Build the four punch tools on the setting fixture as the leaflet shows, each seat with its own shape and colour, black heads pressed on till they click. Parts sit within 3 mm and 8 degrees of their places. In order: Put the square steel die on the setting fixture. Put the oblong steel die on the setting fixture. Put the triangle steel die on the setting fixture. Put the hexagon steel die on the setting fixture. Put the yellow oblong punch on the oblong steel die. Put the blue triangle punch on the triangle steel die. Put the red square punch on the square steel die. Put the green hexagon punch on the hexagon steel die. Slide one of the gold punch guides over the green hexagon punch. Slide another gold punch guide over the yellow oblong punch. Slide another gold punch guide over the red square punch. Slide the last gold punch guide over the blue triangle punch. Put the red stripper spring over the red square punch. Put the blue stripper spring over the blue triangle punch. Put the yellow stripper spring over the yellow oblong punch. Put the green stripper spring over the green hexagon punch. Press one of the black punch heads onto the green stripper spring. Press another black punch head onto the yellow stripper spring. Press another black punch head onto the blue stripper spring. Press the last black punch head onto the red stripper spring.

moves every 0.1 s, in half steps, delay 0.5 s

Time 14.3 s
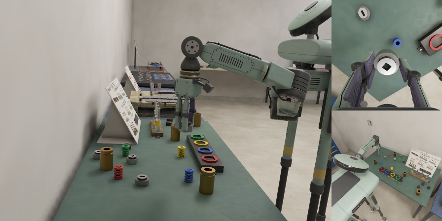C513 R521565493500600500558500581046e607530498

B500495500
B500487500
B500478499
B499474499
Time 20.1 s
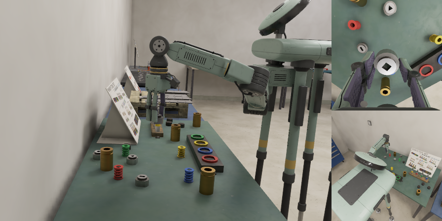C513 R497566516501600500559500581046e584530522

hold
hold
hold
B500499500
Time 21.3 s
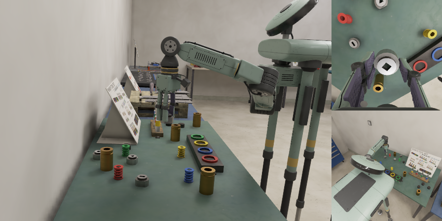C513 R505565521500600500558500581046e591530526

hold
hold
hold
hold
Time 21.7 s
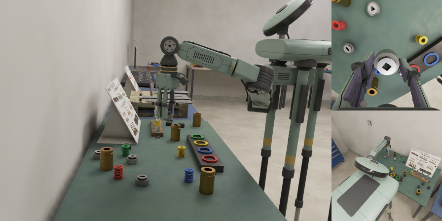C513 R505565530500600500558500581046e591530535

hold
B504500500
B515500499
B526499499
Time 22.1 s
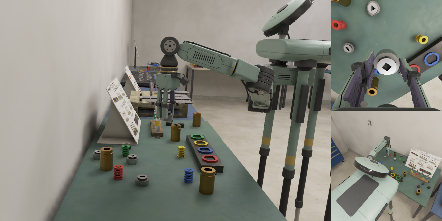C513 R505565529500600500558500581046e591530535

B529499499
B519499500
hold
hold
hold
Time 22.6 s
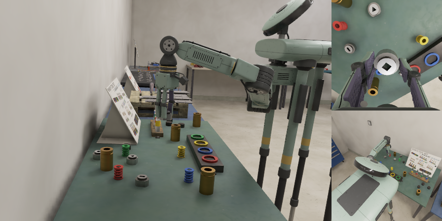C513 R503564529500600500558500581046e589530534

hold
hold
hold
R520510502500486500500
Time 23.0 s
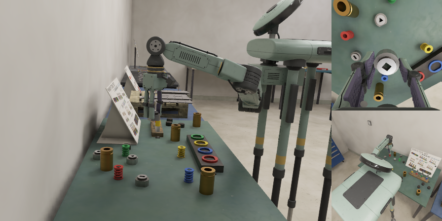C513 R493565529501600500559500581046e580530534

R542524504500470500500
R564536506500454500500
R580544509502444500500e590504481
R588550511502438500500e598500487
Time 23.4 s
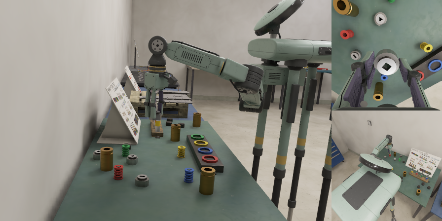C513 R494565529500600500559500581046e581530534

R594552511502434500500e600504491
R596554511502430500500e602506497
R596554509502430498500e598502505
R596556511502432498500e598500513
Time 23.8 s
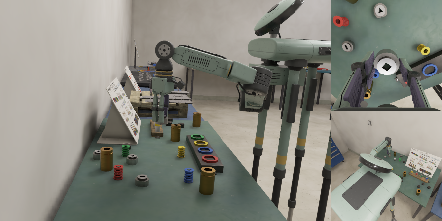C513 R503570530500600499540501592046e590532531

R596556511500432498500e596520511
R582548509500442500500e580540507
R568546506502450500500
R544538504502468498500
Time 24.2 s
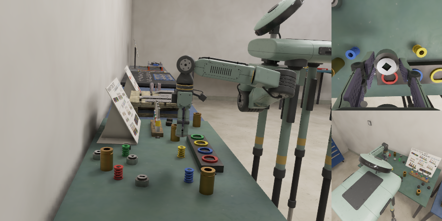C513 R523582532499600499491500600046e613533529

R524530502500482498500
R510516500
R504506500500498500500
hold
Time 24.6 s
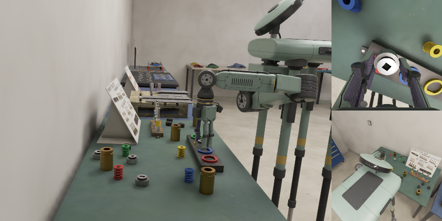C513 R543595534499600499444500583046e634537531

hold
hold
R502502502
R504506504
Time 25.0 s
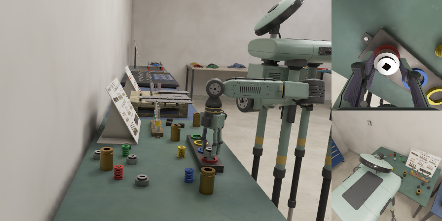C513 R550602535500600500431500573046e640540532

R504512504
R502514502
R500514500
R500512500
R500506500
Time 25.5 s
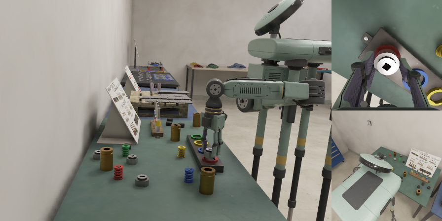C513 R550602535500600500431500573046e640540532

hold
hold
R500502500500498500517
hold
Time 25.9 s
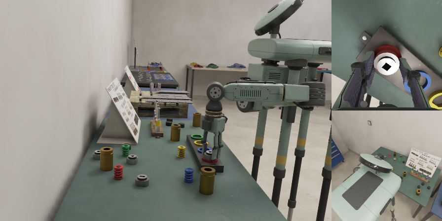C513 R550605535500600500431500573046e641542532

hold
hold
hold
hold
R500482500
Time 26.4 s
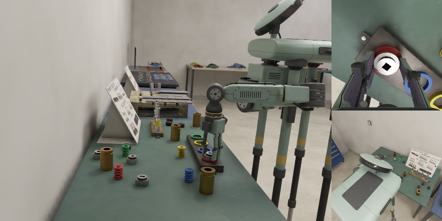C513 R550606535500600500431500572047e641543532

R500452500e500472508
R500420500e500456514
R500394500e496452516
R500382500e494452516
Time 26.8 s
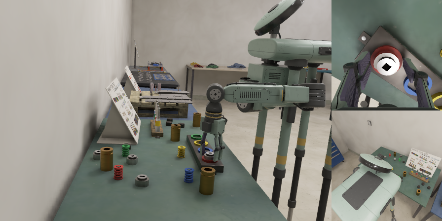C513 R550607535500600500431500572063e641543532

R500382500e484476504
R500394500e480488498
R498420500e480490498
R500452502e484500494
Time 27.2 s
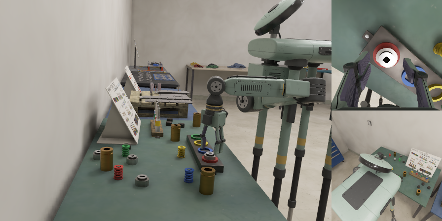C513 R550597535500600500431500572063e641537533

R500480500
hold
hold
hold
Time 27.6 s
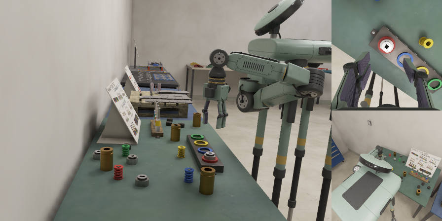C513 R550571535500600500431500572063e639531535

Re496508496
Re490522488
Re490526486
hold
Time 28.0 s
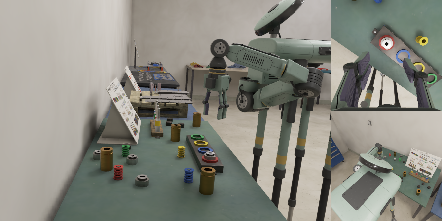C513 R550565535500600500431500572063e637531534

hold
hold
B499503500
B497509500
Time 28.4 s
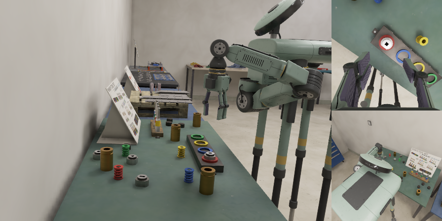C513 R550565535500600500431500572063e636533533

B495517500
B493525501
B492531501
B491535501
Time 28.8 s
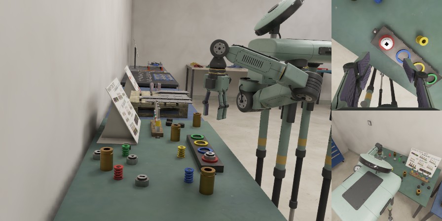C513 R550565535500600500431500572063e635535532

B490536501
B490537501
B490536500
B491532500
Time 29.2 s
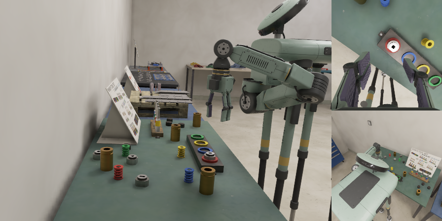C513 R553565527500600500430500572063e638535526

B492527501
B494520501
B497513500
hold
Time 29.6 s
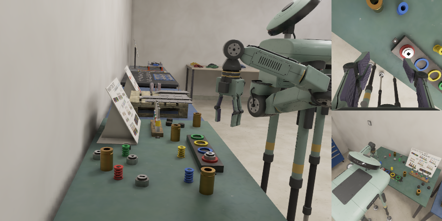C513 R559565511500600500430500572063e643535510

hold
hold
hold
hold
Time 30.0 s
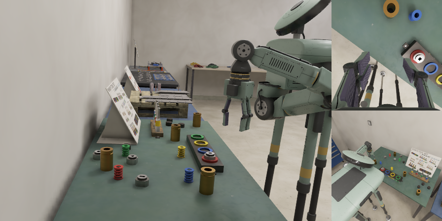C513 R564565499500600500430500572063e648535498

R476512498500518500500e486484502
R448524493500536500500e462486494
R424534491500552500500e432510477
R408542489500564500500e414528471
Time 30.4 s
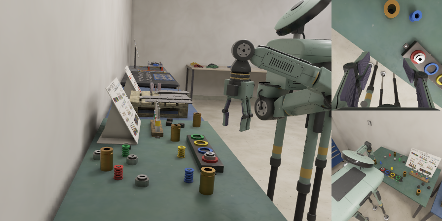C513 R563565499500600500430500572063e648535497

R400548487500572500500e406532475
R394550487500576502500e406514487
R394550487500576502500e410512493
R396548487498574502500e406526495
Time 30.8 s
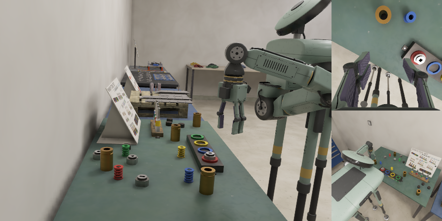C513 R556568498500600500445500583063e644533496

R394550487498576502500e402538499
R394550487498576502500e404538507
R394550489500576502500e402534515
R396548489500574502500e406530523
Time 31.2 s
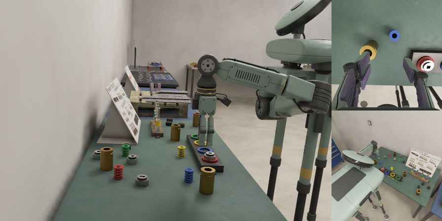C513 R534579496501600501496499600063e624538491

R400546487498570504500e410528527
R414540489498560504500e420524529
R434532491498548502500
R454522493498534502500
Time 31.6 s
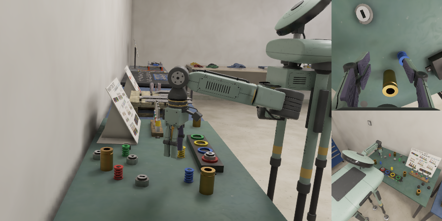C513 R511590493501600501551499586063e602544492

R476512498498518502500
hold
hold
hold
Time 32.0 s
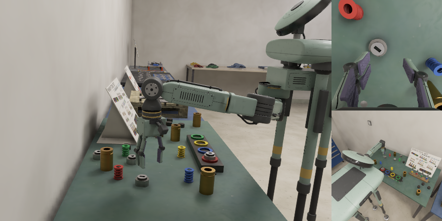C513 R491599491501600501586499551063e581550498

R498520500
R498538498
R498546498
R500544500
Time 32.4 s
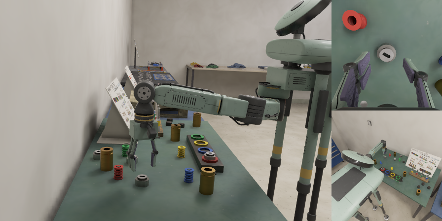C513 R487601490501600500591499541063e575552501

R500534500
R500524500500500500460e504506498
R500514500500500500460
R500506500500500500460
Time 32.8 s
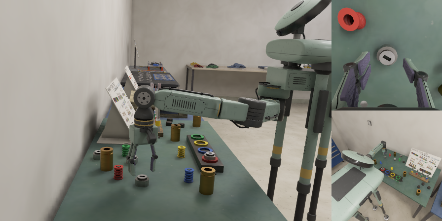C513 R486607490500600500591500541063e575555500

R500502500500500500460
R500500500500500502460
R500500500500500502490
R500500500500500500490
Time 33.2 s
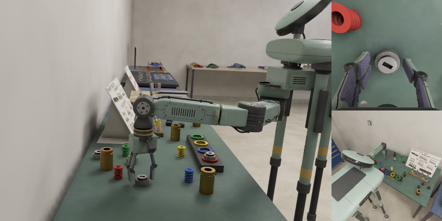C513 R486614490501600500591500541060e576558500

R500500500500500500490
hold
hold
R504476508500496500500
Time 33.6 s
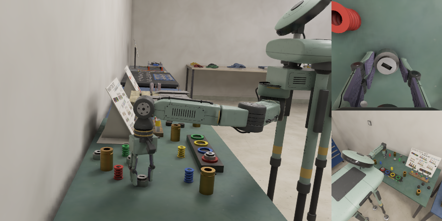C513 R486614490500600500591500541046e576559499

R512450518500490500500
R524426536500480500500
R533416554500470500500e532456490
R539424560500466498500e532454492
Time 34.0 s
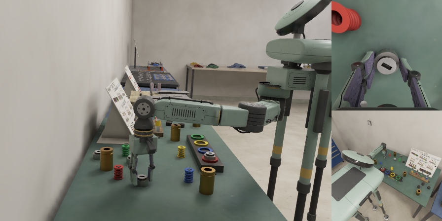C513 R486614490500600500591500541046e576559499

R543436569502464498500e534462492
R551464579502456498500e534476490
R559484591502450500500e542484487
R565494599502446500500e540484488
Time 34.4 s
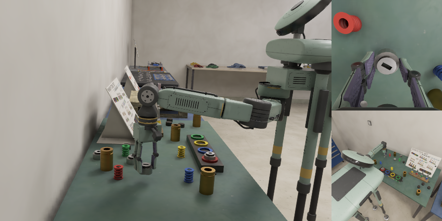C513 R490602496500600499586501551046e579555498

R565496603502442498500e534480492
R565498603502442498500e522478498
R567500605502442498500e520476500
R567498601502444498500e516470504
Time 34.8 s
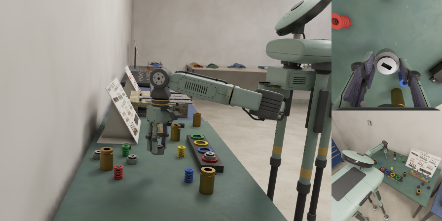C513 R500592512500600499566501575046e587547496

R565498603502444500500e510466508
R563498601502444500500e504462512
R565500603502444498500e488480510
R565506603502444498500e476494508
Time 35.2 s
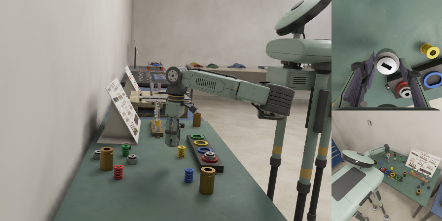C513 R515591534500600499529501596046e594542494

R563516599502446500500e464504510
R557526589502450500500e458510511
R547534575502458500500
R529536550502472500500
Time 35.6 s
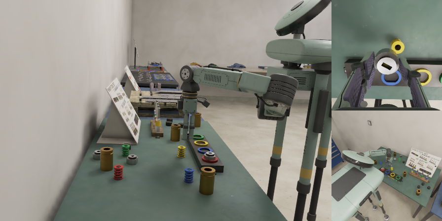C513 R529591556500600499486501599046e597535496

R518530528502484498500
R508518514
R502506504
R500500500
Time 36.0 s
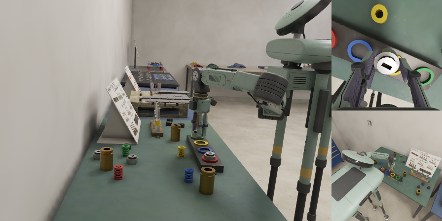C513 R542596576500600499450500586046e590534498

hold
hold
R504502504
R508506506500498502500
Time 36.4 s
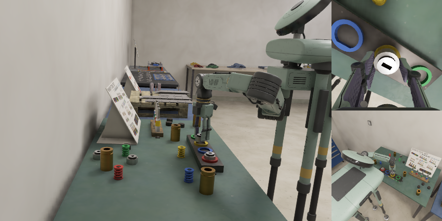C513 R546602582501600500441500581046e585534501

R506512504
R502516502500500500500
R500516502
R498512500
R498506500
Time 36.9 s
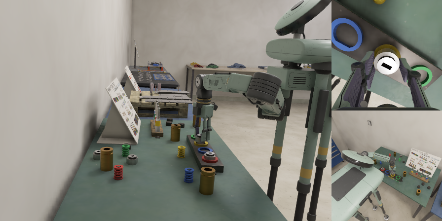C513 R546603583500600500441500581046e585534501

hold
hold
R500502500500500500516
hold
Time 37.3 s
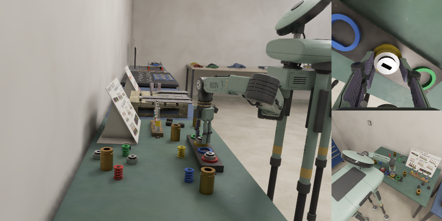C513 R547606583500600500441500580046e584535501

R500502500
hold
hold
hold
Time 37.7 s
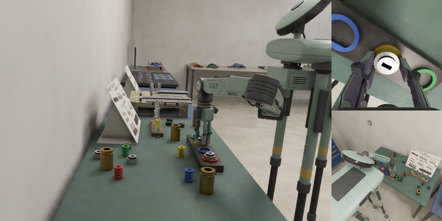C513 R547606583500600500441500580046e584536501

R498486498
R496462498
R482450490500502500500e500516494
R462456476500504500500e496530492
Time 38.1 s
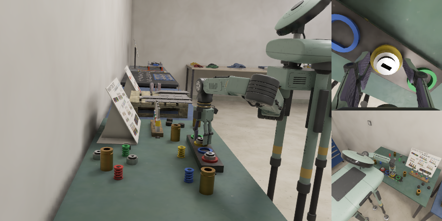C513 R547607583500600500441500580062e583536501

R438468459500508500500
R417478447500510500500
R407488441498510500500
R401496437498512500500e486500506
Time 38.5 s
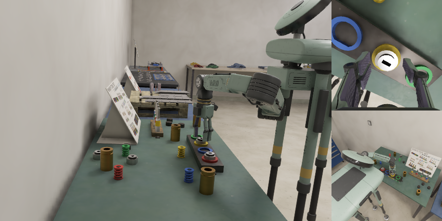C513 R546601582500600500441500581062e584535501

R401500437500512500500e484494510
R399500435500512502500e476502512
R399500435498512502500
R399500435498510502500
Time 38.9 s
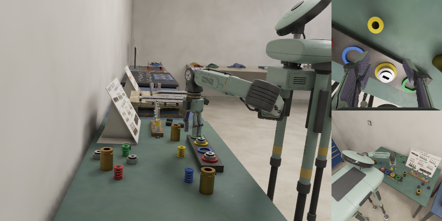C513 R531594573500600501446500584062e584540499

R401504437498510502500e460514522
R399506437498512504500e456510527
R403514439498512504500e454514529
R415528445498510502500e456520529
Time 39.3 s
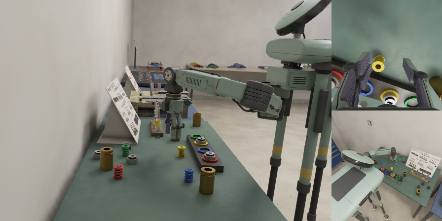C513 R509594559501600501454500589062e579541501

R431532455498508502500
R448526467498506502500
R470516482
R488508492
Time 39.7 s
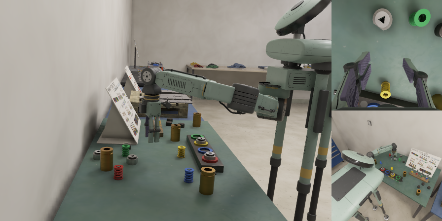C513 R487595545501600501462500592062e570544506

R496502498
hold
hold
hold
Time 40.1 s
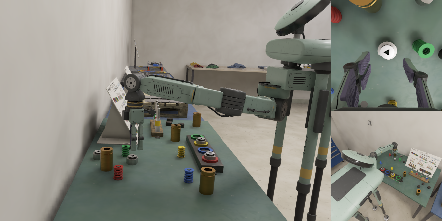C513 R474601536501600501467500594062e560549512

hold
R498498502
hold
hold
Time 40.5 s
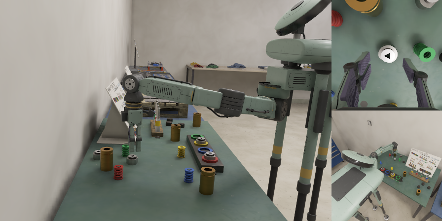C513 R473601536500600500467500594062e560549513

hold
R500520502
R500540502
R500548502
R502544500e504516494
R502534500
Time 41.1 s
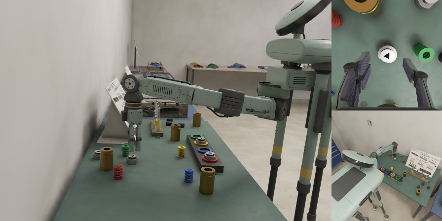C513 R473601536500600500467500594062e560549513

R500522500500500500460
R500514500502502500460
R500506500500500500460
R500500500500500500460
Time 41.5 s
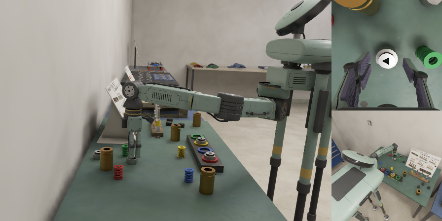C513 R473609536500600500467500594062e559553512

R500500500500500500460
R500500500500500500490
R500500500500500500490
R500500500500500500490
